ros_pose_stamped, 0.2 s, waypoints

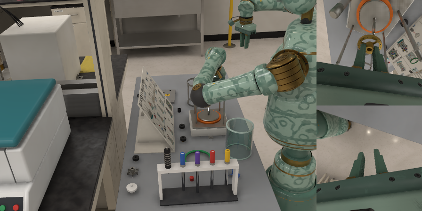R 389 -368 341, 0 0 -100, 88 -48 0, 22. L 443 -62 216, 22 -25 -94, 76 65 1, 17. Base. Camera -157 1298 982, 48 -72 -50, -85 -53 -6
right_pose: {position: {x: 0.3890, y: -0.3684, z: 0.3415}, orientation: {x: 0.861, y: 0.509, z: 0.000, w: 0.000}}
right_gripper: {position: 0.0224}
left_pose: {position: {x: 0.4430, y: -0.0623, z: 0.2161}, orientation: {x: 0.415, y: 0.893, z: -0.070, w: 0.156}}
left_gripper: {position: 0.0167}
base: {forward: 0.0000, left: 0.0000, turn_left: 0.000}

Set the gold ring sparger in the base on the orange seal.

right_pose: {position: {x: 0.3888, y: -0.3686, z: 0.3414}, orientation: {x: 0.861, y: 0.509, z: 0.000, w: 0.000}}
left_pose: {position: {x: 0.4430, y: -0.0603, z: 0.2068}, orientation: {x: 0.414, y: 0.893, z: -0.070, w: 0.160}}
left_gripper: {position: 0.0000}
